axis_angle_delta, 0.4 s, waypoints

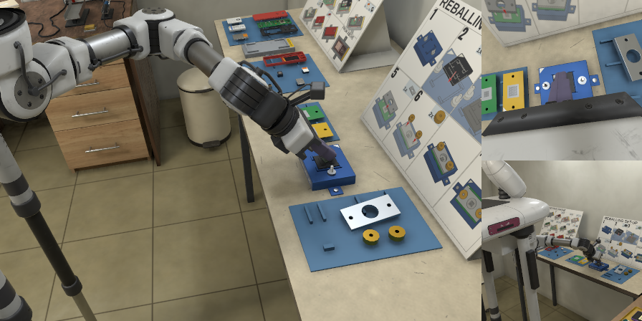R 762 -117 43, 67 -5 -74, -8 -100 0, 0. Base. Camera 459 -745 574, 16 77 -61, 96 -27 -9

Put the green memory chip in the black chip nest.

position: -0.3 -0.1 -0.1; rotation: -0.01 0.02 -1.00 8.3; gripper: 0.0
base: 0.0 0.0 0.0
